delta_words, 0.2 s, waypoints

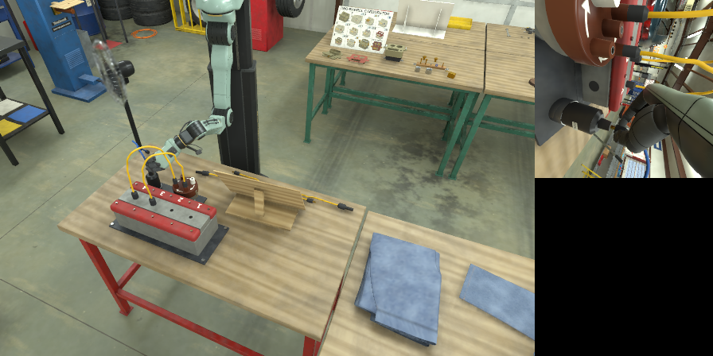R -533 1024 1210, -85 49 20, -22 1 -97, 3, tips 21 40 149, 22 69 149, 8 54 75, -14 51 67. Base. Camera 1186, -1 67 74, 100 2 0

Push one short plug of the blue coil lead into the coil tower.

R right 2 down 7 tipleft 3 close 3t504534486i506467484m500500499r499500500 B500500499
